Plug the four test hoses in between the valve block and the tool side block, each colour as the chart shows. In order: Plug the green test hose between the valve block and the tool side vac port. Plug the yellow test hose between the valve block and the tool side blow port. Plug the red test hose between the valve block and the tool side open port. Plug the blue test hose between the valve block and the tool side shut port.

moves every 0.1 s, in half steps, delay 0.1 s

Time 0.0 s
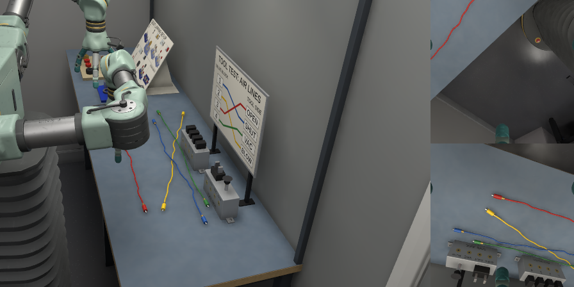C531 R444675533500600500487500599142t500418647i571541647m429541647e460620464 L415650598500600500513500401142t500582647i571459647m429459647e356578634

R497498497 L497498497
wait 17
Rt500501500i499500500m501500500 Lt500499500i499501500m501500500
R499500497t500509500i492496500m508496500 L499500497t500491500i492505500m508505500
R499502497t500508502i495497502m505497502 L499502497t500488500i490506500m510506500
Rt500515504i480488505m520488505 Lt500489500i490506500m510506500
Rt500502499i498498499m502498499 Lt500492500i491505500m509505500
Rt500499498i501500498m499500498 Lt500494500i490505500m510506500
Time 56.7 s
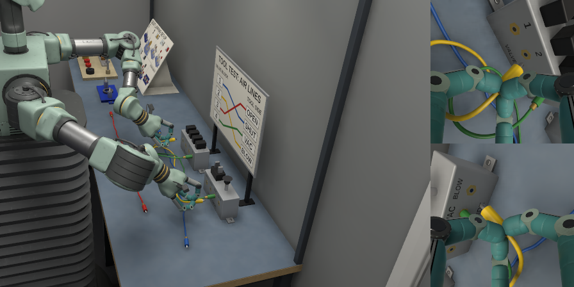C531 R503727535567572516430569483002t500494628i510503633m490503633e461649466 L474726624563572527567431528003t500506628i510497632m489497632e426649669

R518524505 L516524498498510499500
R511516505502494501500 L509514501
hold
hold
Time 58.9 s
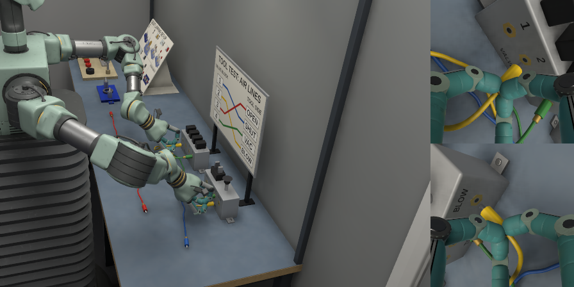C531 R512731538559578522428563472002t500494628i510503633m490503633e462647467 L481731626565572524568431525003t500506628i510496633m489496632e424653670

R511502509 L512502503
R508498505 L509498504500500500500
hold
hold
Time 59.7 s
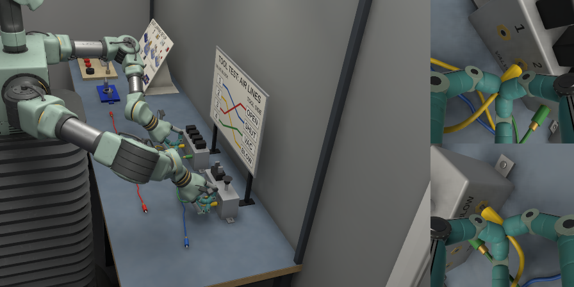C531 R514732539558578522427562472002t500494628i510503633m490503633e464647470 L483732626564573524568431525003t500506628i510496633m490496632e425653669

R523494508 L523496513t500498500i480507483m519507483
R525494509 L525496514
R527494510 L526496515
R527494510 L525496514t500494497i481510485m518510485
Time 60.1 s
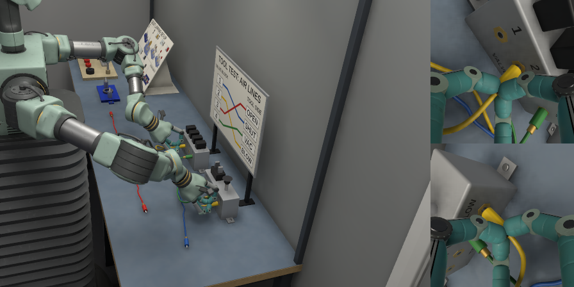C531 R516732539560577522428564473002t500496628i510504633m490504633e464648471 L484732626565572525567430526003t500505628i510495632m489495632e425654668

R522494507t500506496m520490483
R508496503i480490484 L508496505
R499496502 L501498503e503498495
R493498500 L494500501
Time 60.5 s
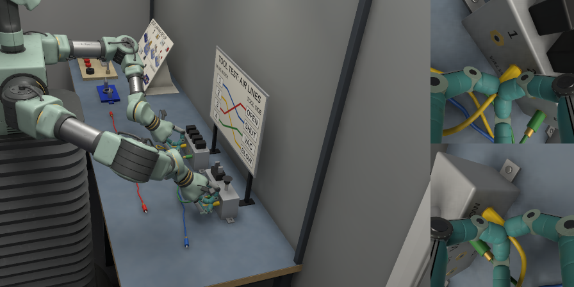C531 R517732540560577522428564473002t500496628i510505633m490505633e465648471 L485732627565572525567430526003t500504628i510494632m489494632e425653668

R489498498 L491500499
R493498500 L493498500
R497496501 L499498502
R499496502
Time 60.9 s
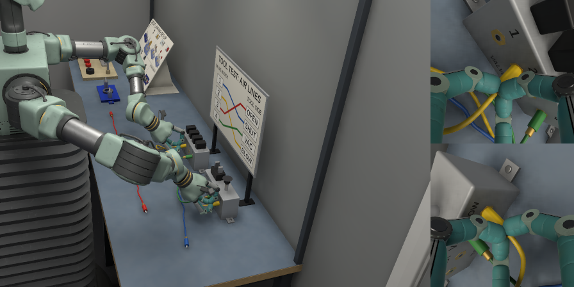C531 R516732540560577522428564473002t500495628i510504633m490504633e464648470 L485732627566571525566430526003t500505628i510495633m489495633e426653668

hold
hold
Lt500495497i485507489m514507489
R499496502t500503498i485494488m515493488 Lt500498499i495503497m505503497
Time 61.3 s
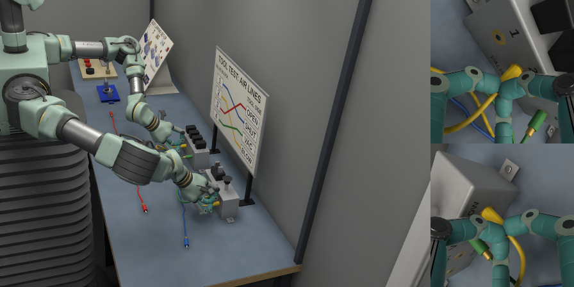C531 R516732540560577522428564473002t500495628i510504634m490504634e464648470 L485732627566571525566430525003t500505628i510495633m489495633e426653668

Rt500495502i495499495m505499495 Lt500501500i501500500m499500500
R501496503t500490504i503504499m497504499 Lt500502500i502499500m498499500
Rt500489504i504505499m496505499 Lt500504500i503498500m497498500
Rt500490505i504505500m496505500 Lt500505500i504497500m496497500
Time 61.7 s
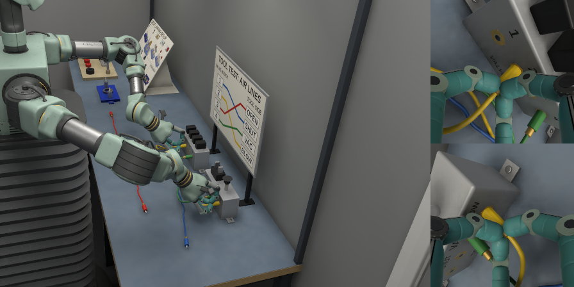C531 R517732540560577522428564473007t500490630i511505632m489505633e464648470 L485732627566571525566429525005t500506629i511495633m488495633e426653668

Rt500495502m496504500
Rt500495502i501501500 Lt500503501
Rt500495502m497503501 Lt500502501
R499496502i500499500 L496498502t500501500
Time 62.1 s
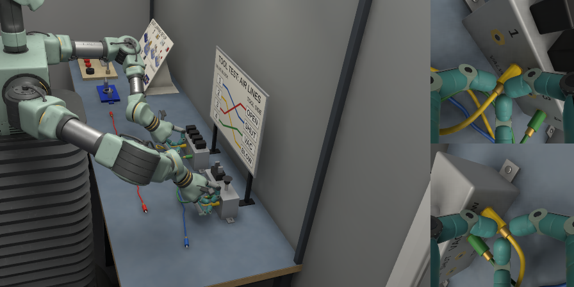C531 R516732540560577522428564473015t500486631i514509632m486508632e464648470 L485732627566571525566429525013t500511629i514493633m485493633e426653668

R496496502t500495503 L494498501
R493494500t500495503 L491494499t500501501m501500500
R488490500t500495503 L487490498t500503503
R485480497 L483482496m501499500
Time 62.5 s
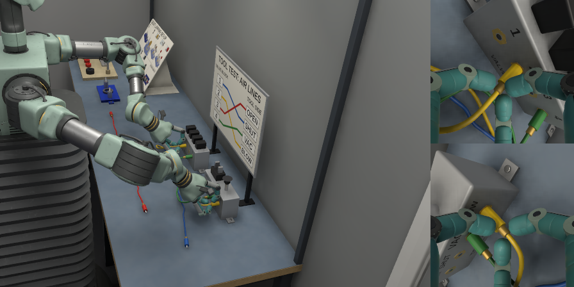C531 R516732539560576522428564473018t500483633i514508632m485509632e464648470 L484732627566571525566429525014t500512629i515493633m485493633e425653668

R479472496500502500500m499501501 L479474496500498500500t500503503i499499500
R472464496500508500500t500502499m501499501 L471464497500492500500t500502501
R464460496500518500500t500498498i504503500m497501500 L462460504500484500500t500505501i503498500m497498500
R452458500500532500500t500498498 L449458516499468502500t500506500i504498499m496498500
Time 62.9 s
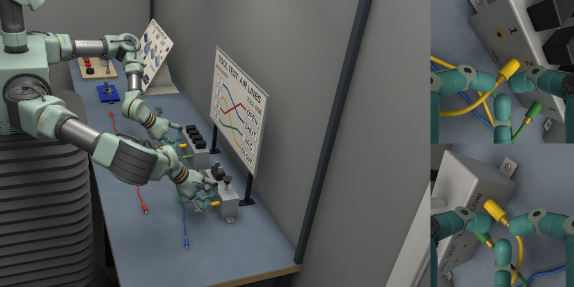C531 R513727539561576521428564475020t500481634i514508632m485510633e463646468 L481728626565571527566430527016t500515632i514492633m486492633e425651669

R442458505500546500500 L436458532499456502500m496498500
R430462512500554500500m499500500 L418460552497446501500
R424464517500558500500e546488583 L405464569497442501500i501499500
R419470521498558499500 L395470587496440502500
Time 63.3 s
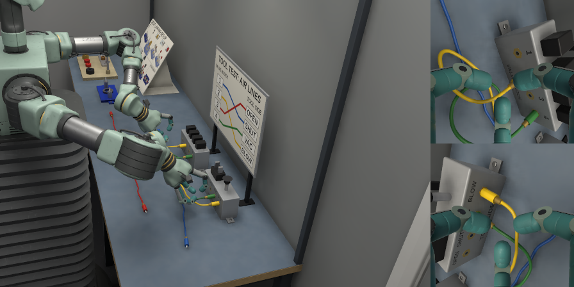C531 R503721539564577505423564496026t500479632i518511633m482511633e465645471 L469721632556572541557430544026t500521632i518490632m482490633e426646668

R417474524498558499500 L391476596498442503500
R418480527497556501500 L390482602498444503500
R418486527497554501500 L390486605499444502500
R419494526497554501500 L394492607499446502500e449476560
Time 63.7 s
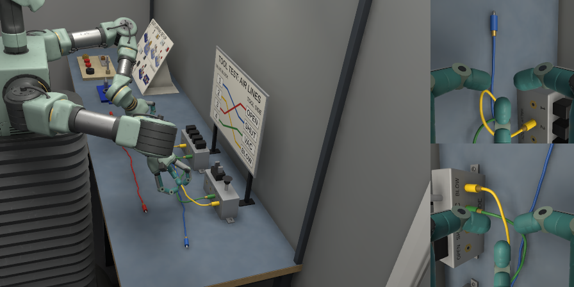C531 R489717542562577483426564521026t500479632i518511633m482510633e473642490 L451717649539573556540432562026t500521632i518490632m482490633e422637674

R419498526498554499500 L394498610499446502500e432500575
R421504525498554499500 L396506611498446503500e410526594
R424510524498556499500 L397512609498446503500e401530593
R427518524500556500500 L401518607497444501500e399528582
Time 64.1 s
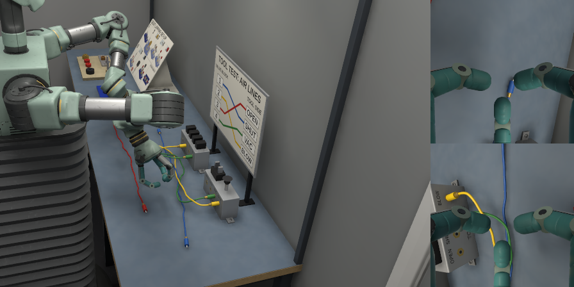C531 R477717545555576467435564540026t500479632i518511633m482510633e477635515 L434717665522574563521433571026t500521632i518490632m482490633e411636686

R431526522500558500500 L403526604497444501500e391536575
R437536519501560503500 L410534597499440502500
R447544515501560503500 L419542588498440503500
R460550510502556501500 L438546569499444502500e433536533
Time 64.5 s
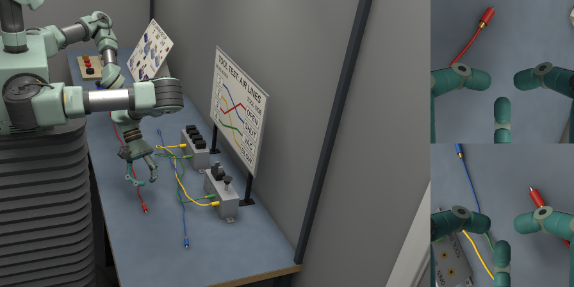C531 R464722549538576448455565562026t500479632i518511633m482510633e475635534 L415723686496576565493435576026t500521632i518490632m482490633e392641700

R473550504500548500500 L457546548497452501500
R486546500500532500500 L474544528499468502500
R492540497500518500500 L485538516500484500500
R496526495 L493524507
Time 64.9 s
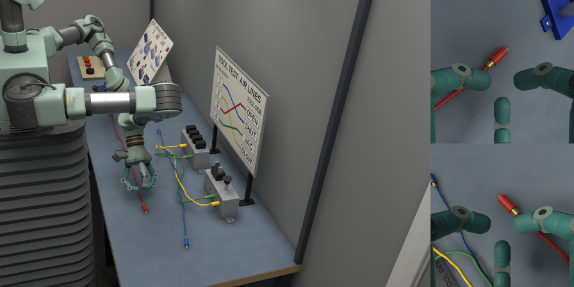C531 R459731550523576439473565571026t500479632i518511633m482510633e474641540 L407731695478576561474436572026t500521632i518490632m482490633e383647704

L496510502
L497500498500500500500
hold
hold
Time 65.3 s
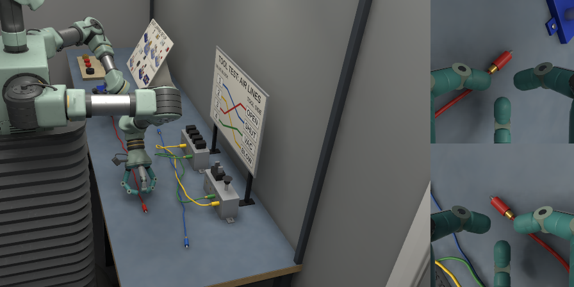C531 R459734550522576439474565572026t500479632i518511633m482510633e474644540 L406734695478576561473435572026t500521632i518490632m482490633e382649704

hold
hold
R498500496 L501496496
R499500494 L502496494
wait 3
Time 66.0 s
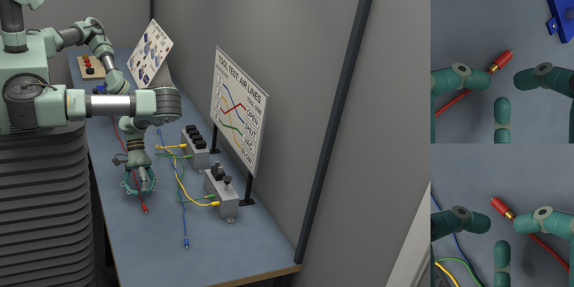C531 R459734549522576439474565572026t500479632i518511633m482510633e474644539 L407734695477576560473436572026t500521632i518490632m482490633e383649704

hold
R501504491 L492504504
R504510483502500501500 L488510511
R504520476 L483520518
R505526474e504530472 L484526521
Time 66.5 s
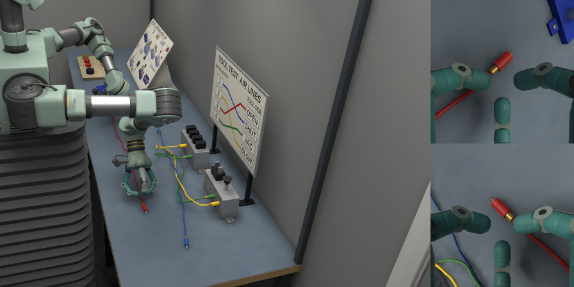C531 R459735548522576439474565572026t500479632i518511633m482510633e475645538 L406735696477576560473436572026t500521632i518490632m482490633e382650704

R504528479e503536473 L486528517
R504526483t500505500i497498500m504498500e502532479 L491526513t500496500i497502500m504502499
R502520489i496497500m505497500 L496520507t500495500i496502500m505502499
R502514494t500505500 L498514503t500495500i496502500m505502500
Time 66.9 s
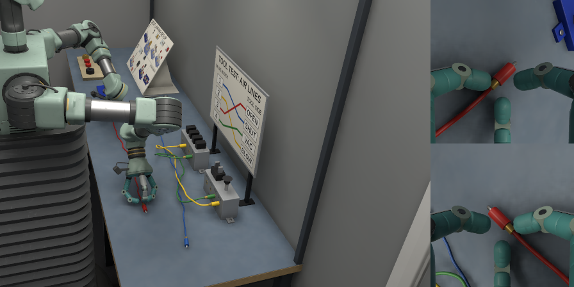C531 R460740545522577440474564572025t500479632i518510633m482510633e475650534 L404740699477576560473435572025t500520632i518490632m482490633e378653705

R499510497t500504500i496497500m505497500 L498508499t500496500i496502500m504502500
R499508497t500504500i496498500m505497500 L498506496t500497500i496503500m504502500
R498508496t500504500i496498500m505497500 L499504497t500497500i496503500m504503500
R499506497t500504500i495498500m505497500 L499506497t500496500i496502500m504502500
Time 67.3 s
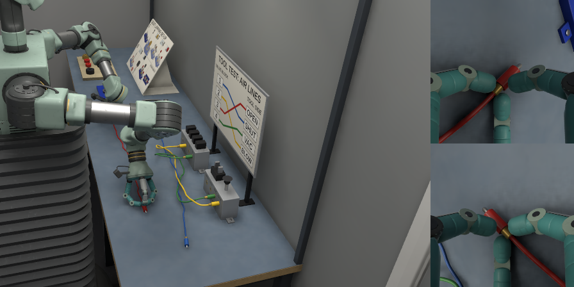C531 R460742544522577440474564572013t500486633i513507633m488507633e475652534 L404742700477576560473436572014t500515632i513493633m487493632e378655705

R499506497t500504500i495498500m505498499 L498506499t500496500i495502500m504502500
R499508497t500499500i499501500m502500499 Lt500501500i495501500m505502500
Rt500503497i495499496m506498495 L498506499t500498499i497500498m503501498
Lt500497498i495501496m505502496
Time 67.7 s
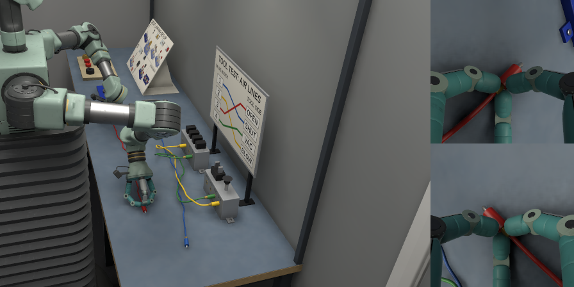C531 R460742545522577440474564572008t500487633i511505633m490504634e475653534 L403743700478577560473436572008t500513633i510496633m490495633e379655705

Rm506499496 L497506501t500496498m505501496
Rt500504499m506498496
Ri494499496m507498495 L497506501500500500500t500495498i494501496m506501496
Rt500504499i493499495m508498495 Lm507502495
Lt500494497i493502495
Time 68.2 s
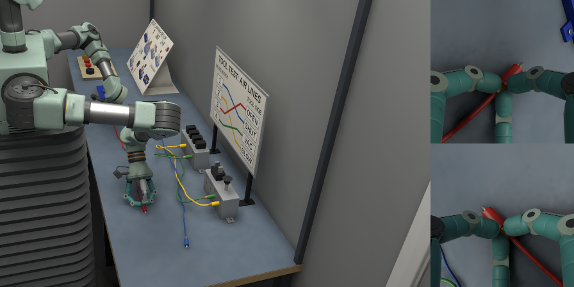C531 R460743545522577440474564572007t500488631i511504632m490504633e475653534 L404743700478577560473436572008t500514632i511496633m490496633e379655705

Rt500505498i491498494m509497493 Li492502495m508503494
Rm510496493 Lt500493497i491503494m509503493
Ri489497493m511496492 L497504501
R501494496 L498492499i489504492m510504492
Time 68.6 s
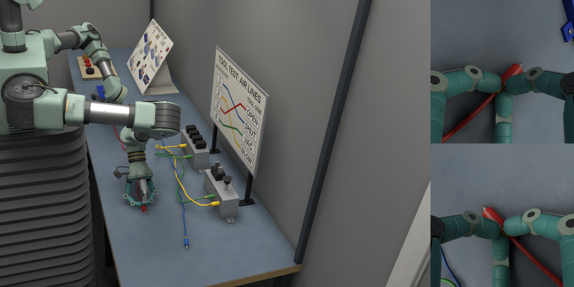C531 R460743545522577440474564572007t500488630i511504632m491504633e475653534 L404743700478577560473436572007t500512631i511496633m490496633e378655705

R501480496500498500500t500505499i488497492m512495491 L501480496502502501500t500494497m511504491
R502462497498488499500t500505499i487496491m513495490 L507462486502512501500i488505490m512505490e498488503
R504446501498476499500i486495489m514494488 L515444469503524499500t500495498i487506490m513505490e495492504
R507436504499462497500t500504497i487495490m514495489 L528434447501538498500t500496498
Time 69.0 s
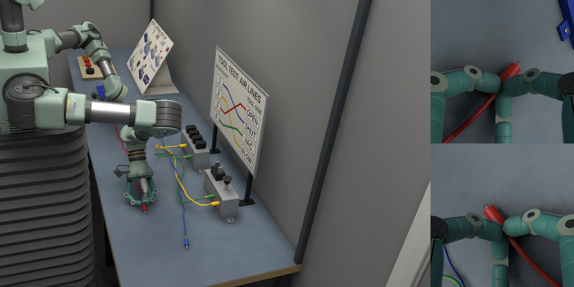C531 R461740545523577440472564572004t500492629i511504632m490502633e475650533 L404741699479577561475436572004t500508629i511497632m490497632e378654705

R512434508499452497500t500503498i489496492m513496491 L541432426504548498500t500496498i486505490m513505490
R519438510499448497500 L558436409504552498500t500496498i486505489m514505489
R526446512499448497500 L569444399504552498500i485506488m515506488
R531454515499450497500t500502499e501474484 L577452393503550499500t500495497i484506487
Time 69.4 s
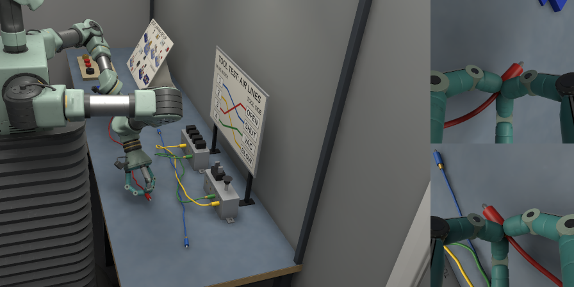C531 R463730546538576448456565562003t500493629i511504632m490502633e476641535 L411730689496576565493435576003t500507628i511497632m490497632e384651703

R531462515499452497500e503484473 L580460390503548499500m516506487
R530468517499456497500e505494467 L579466387503546499500
R532472516498456496500 L578472384503544499500
R536476519498456496500 L580476382503544499500
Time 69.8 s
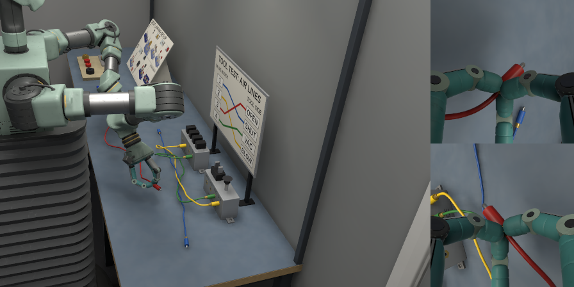C531 R469723550553576461440565546003t500493629i511504632m491502633e476637531 L426723670516575564515434573003t500507628i511497632m490497632e403647693

R536482519499456497500 L581482381501544498500
R537490520499456497500 L581488383501544498500
R540492519499456497500 L583492385501544498500t500496499i483505487
R540496519499456497500 L585496388501546498500
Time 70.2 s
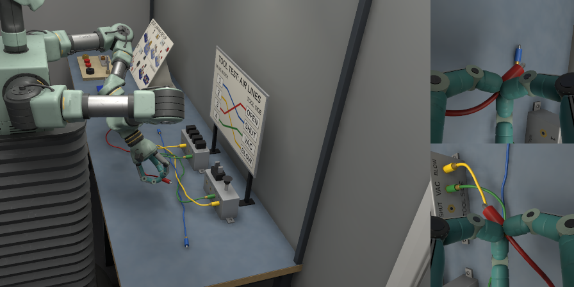C531 R476720554562574476431567529003t500493629i511504632m491502633e477638523 L441720650532574559534433566003t500507628i511497632m490497632e419646678

R540500519499454497500 L589500391501548498500e530550450
R543506521499452497500t500503499i487496490m514495489 L590506396501550498500e517568459
R546514521499450497500t500504497i485495488m516494487 L588514402501550498500
R551522521499446497500t500505497i484494487m517493486 L589524412501552498500e494590480
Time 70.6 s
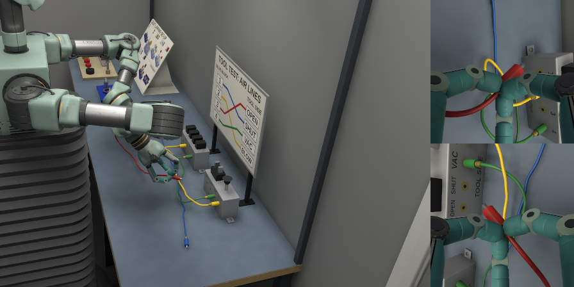C531 R484720558567574493427568509003t500493629i511504632m491502633e477643511 L458720631548573548550432553003t500506628i511497633m490497632e426652667

R549530520499444497500 L585530424502554497500e487584491
R545534520499448497500 L574534446502552497500
R540534516501456498500 L558534466502546497500
R532532514501468498500 L543532485499532497500
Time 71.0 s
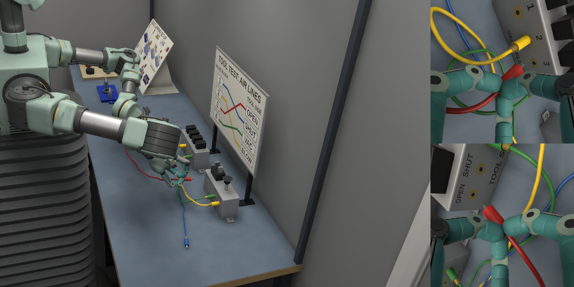C531 R493725562567573514429569486003t500493629i511504632m490502633e475648497 L474725617560573533564431535003t500506628i511497633m490497632e426665664

R524528511 L531528496499520497500
R512520508501492498500 L517520504t500497499i483505485m516507486
Rt500502500i488497491m513496490 L505508503t500494497i483507486m517507487
hold
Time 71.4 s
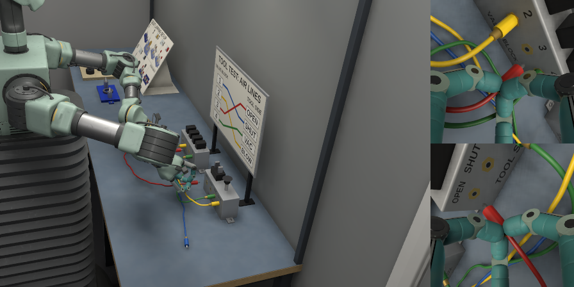C531 R498730565565572523432569476003t500493629i511504632m490502633e474651493 L481730614565572524568431524003t500506628i511497633m490497632e424668665

hold
hold
hold
R498496503 L496498502
L495498504
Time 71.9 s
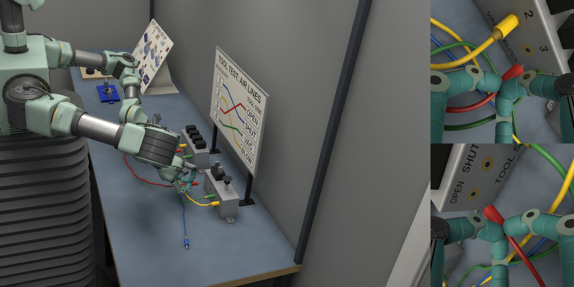C531 R498731565565572524432570476003t500493629i511504632m490502633e474651493 L481731614566572523568430524003t500506628i511497633m490497633e424669665

R497496505
R496496502
hold
hold
R506498502500494500500i487497491m514496489 L504500505498498506500t500493496i481508485m518508485
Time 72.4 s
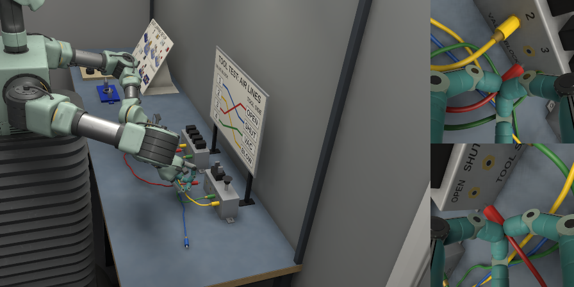C531 R498731565565572524432570476003t500493629i511504632m490502633e474651494 L480731615566572523568430524003t500506628i511497633m490497633e423669666

R517498504500490500500e495502485 L513500509497496512500
R523498505500488500500i487496490m515495488e493508481 L521500511496494514500i481508484m519509484
R523500508501490498500e494514484 L523500508496496514500t500492496
R519504510501492498500 L521502504496496509500i480508484
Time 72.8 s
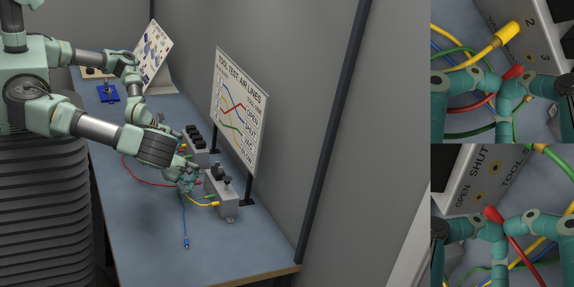C531 R501731566564572527434570473003t500493629i511504632m490502633e473651492 L483731616560576524571435527003t500506628i510497633m490497633e424667666

R515506510 L518504502
R512502508 L514502504
R508498505 L508498505
L506496506
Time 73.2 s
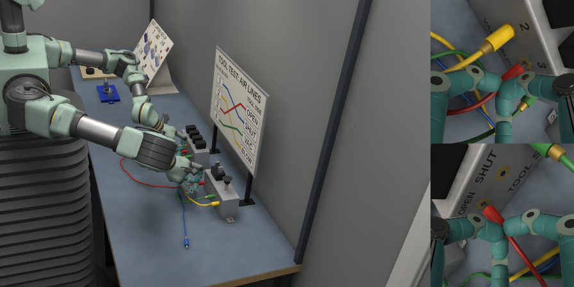C531 R504732567564571529435570471003t500493629i511504632m490502633e473653491 L486733616557579523573438529002t500505628i510497634m490496633e425666664

Ri486496489m516495487 L504496505
Rt500504498i484495487m517494485
Rt500505498i483494486m519493484 Lt500492495i480509482m520510483
Rt500505497i482494485m520493482
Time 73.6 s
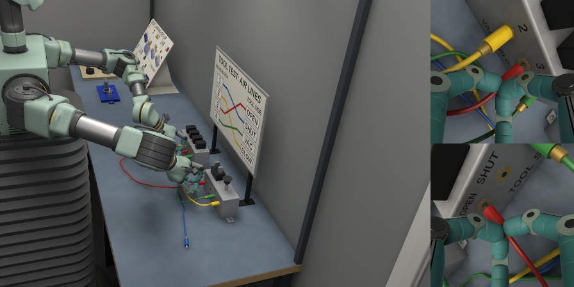C531 R504732567564571529435570471003t500493629i511504632m490503633e473653491 L486732617557579523573438529002t500505629i510497634m490496633e425666665

hold
R502496504
R507496504500502500500 L508496505
R514496507 L514496507500500500500
R519494508 L519494510
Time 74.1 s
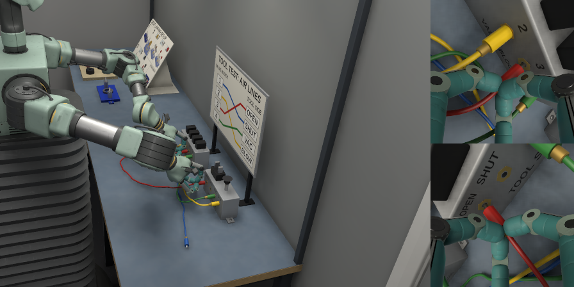C531 R504732567564572529434570471003t500493629i511504632m490503633e473653491 L486732617557579523573438529001t500504629i510497634m490496633e425666665

R523494508 L523494513i479510483m521510483
R527494510 L525496514501498498500
R527494510t500504499 L527496513i479510482
Rt500503499
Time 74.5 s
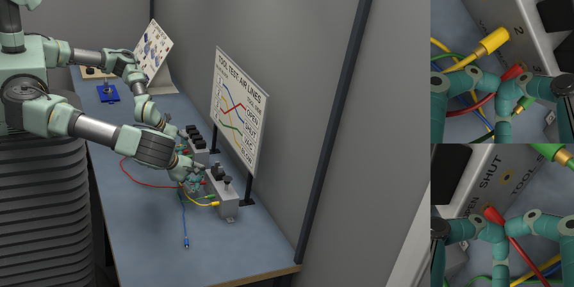C531 R505732568563572528434569472003t500494628i511505632m490504633e473652492 L487732617556580522574439529001t500503629i510496634m490495634e425666664

Rt500505497i483491487m518491485 L519498510t500493495m521511482
R508498503 L507498507
R497498501 L498498503
R491498499 L493500500
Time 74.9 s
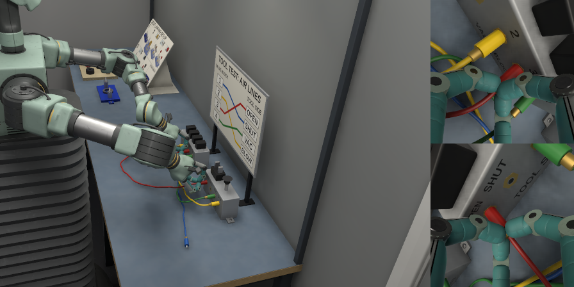C531 R506732568563572528434569472003t500495628i511506632m490504633e473652493 L488732617556580523574439530001t500503629i510495634m490495634e425665664

R489498498 L491500499
R491498499
R496498502 L496498502
Rt500503498i488495490m514495489 L499498502
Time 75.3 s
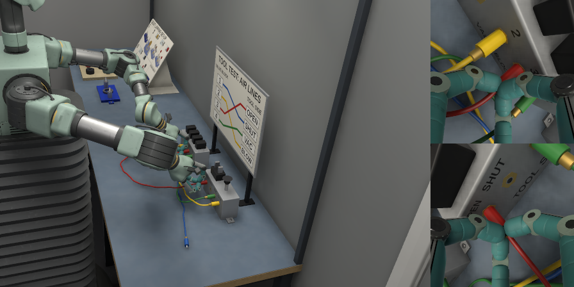C531 R506732568564572528434570472003t500494628i511505632m490503633e473652492 L488732617557579523573439529001t500504629i510496634m490496634e425665664

Rt500502498i488495491
hold
hold
R499496502t500502499i494498496m507498495 Lt500494496i481509484m519510484
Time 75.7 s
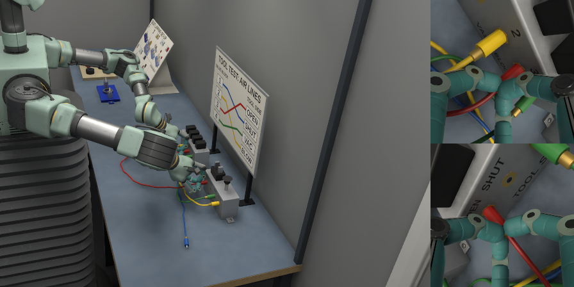C531 R506732568564572528434570472003t500493628i511504632m490503633e473653492 L488732617557579523573439529001t500504629i510496634m490496634e425666664

R501496503t500501500i500501500m500501500 L499498502t500501500i489504491m510505491
Rt500499500i501501500m499501500 Lt500509503i500498497m500499497
R499496502t500497500i503502500m497502500 L497498501t500512503i504496498m496496498
R493494500t500495500i504502500m496502500 L493496500t500511504i504495499m495495499
R489490498t500497500i503502500 L488492497t500509504i504495500m495495500
